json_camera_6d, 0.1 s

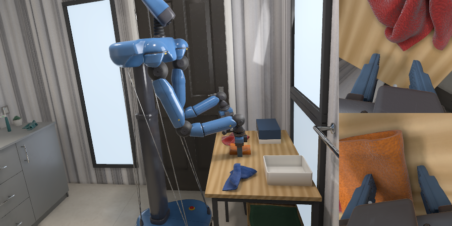R 433 238 1672, 15 88 45, -21 47 -86, 63. L 442 88 1985, 34 91 23, -94 33 6, 46. Base. Camera 712, -11 -96 -25
{"right": {"position": [0.433, 0.238, 1.672], "rotation": [0.965, -0.038, -0.258, -0.211, 0.470, -0.857], "gripper": 0.063}, "left": {"position": [0.442, 0.088, 1.985], "rotation": [0.026, 0.240, -0.970, -0.941, 0.334, 0.058], "gripper": 0.046}, "base": [0.000, 0.000, 0.000]}

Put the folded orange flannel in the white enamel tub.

{"right": {"position": [0.435, 0.237, 1.675], "rotation": [0.965, -0.039, -0.259, -0.208, 0.485, -0.849], "gripper": 0.056}, "left": {"position": [0.442, 0.087, 1.985], "rotation": [0.026, 0.240, -0.970, -0.941, 0.333, 0.058], "gripper": 0.046}, "base": [0.000, 0.000, 0.000]}
